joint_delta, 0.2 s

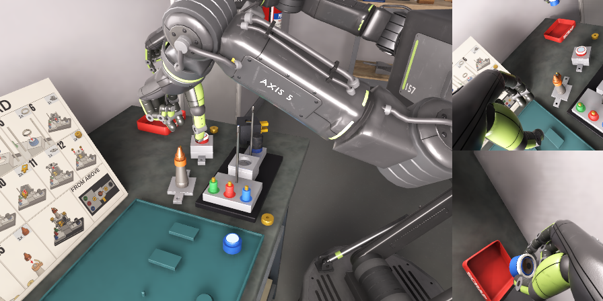R joints 109 39 -109 64 -101 64 -147, 666 -342 191, -3 -17 -99, 99 -13 -1, 18, tips 15 24 124, 16 69 125, 6 45 63, -10 43 56, -22 42 51. L joints 88 18 -48 49 85 -90 -23, 620 110 244, -15 -11 -98, -57 82 0, 44, tips 15 -17 124, 24 -76 125, 6 -76 126, -10 -41 66, -21 -39 59. Torso joints 325. Base. Camera 632 605 507, -13 -84 -53, -99 15 1

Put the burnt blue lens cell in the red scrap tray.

R455505485451522422435485t501515496i501486497m500500500r500499500l501500500 L502499500498500498500500t500500500m500500500r500500500l500500500 T498 B500500500
